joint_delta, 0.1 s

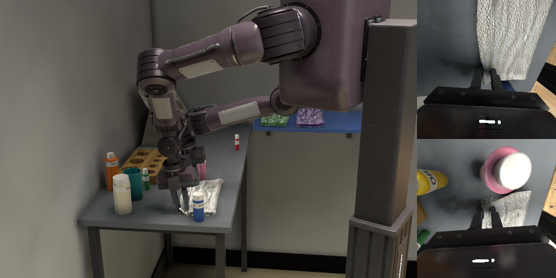R joints 33 -11 -18 42 7 -83 76, 549 -61 17, -12 -7 -99, -88 -46 14, 18. L joints 74 17 -122 70 -51 5 84, 459 106 17, -12 -7 -99, -87 -47 14, 19. Torso joints 870. Base. Camera -411 1115 688, 57 -76 -32, -80 -60 -2

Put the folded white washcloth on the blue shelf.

R491503498512501496499491 L500502501505500497502493
